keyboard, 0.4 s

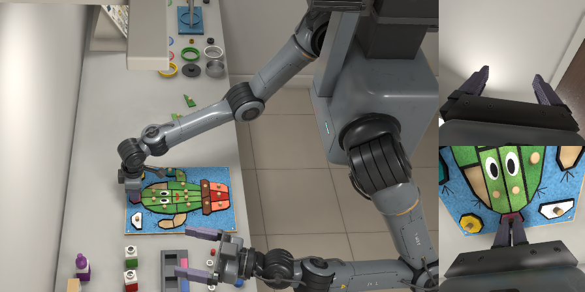R -155 1442 1024, 0 100 0, 8 0 -100, 11. L 12 1072 614, -98 3 18, -18 0 -98, 94. Base. Camera 1470, 6 75 65, 100 -8 0

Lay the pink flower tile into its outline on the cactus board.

R> z15
